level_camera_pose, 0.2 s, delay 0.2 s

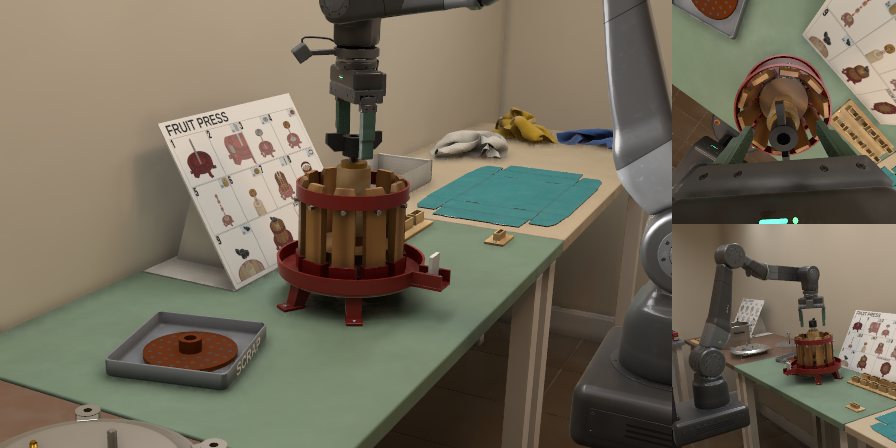R 35 290 1430, 0 100 0, -34 0 94, 90. Base. Camera 542, 1 28 96, 100 -2 0
R509573607500600500466500594090 B500500500

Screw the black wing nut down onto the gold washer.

R500571609500600500449500586090
